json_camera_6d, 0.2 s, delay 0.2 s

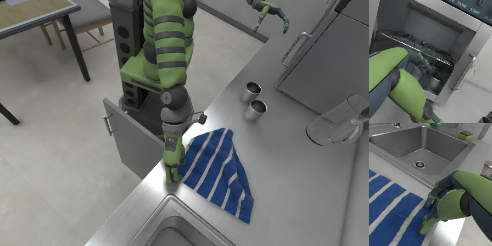R -12 151 638, 16 62 77, -31 77 -55, 41, tips 15 13 146, 23 68 144, 6 69 143. L 412 -450 913, -8 99 -9, -98 -6 16, 118, tips 15 27 141, 23 -110 144, 6 -110 144. Camera 1540, 16 -54 -83
{"right": {"position": [-0.012, 0.151, 0.638], "rotation": [0.938, 0.152, -0.313, -0.310, 0.773, -0.554], "gripper": 0.041, "thumb": [0.015, 0.013, 0.146], "index": [0.023, 0.068, 0.144], "middle": [0.006, 0.069, 0.143]}, "left": {"position": [0.412, -0.450, 0.913], "rotation": [-0.155, -0.106, -0.982, -0.985, -0.061, 0.162], "gripper": 0.118, "thumb": [0.015, 0.027, 0.141], "index": [0.023, -0.110, 0.144], "middle": [0.006, -0.110, 0.144]}}

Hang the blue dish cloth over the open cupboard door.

{"right": {"position": [-0.010, 0.146, 0.643], "rotation": [0.937, 0.153, -0.313, -0.311, 0.774, -0.552], "gripper": 0.025, "thumb": [0.015, 0.022, 0.147], "index": [0.023, 0.060, 0.144], "middle": [0.006, 0.062, 0.143]}, "left": {"position": [0.412, -0.450, 0.913], "rotation": [-0.156, -0.107, -0.982, -0.985, -0.060, 0.163], "gripper": 0.118, "thumb": [0.015, 0.027, 0.141], "index": [0.023, -0.110, 0.144], "middle": [0.006, -0.110, 0.144]}}
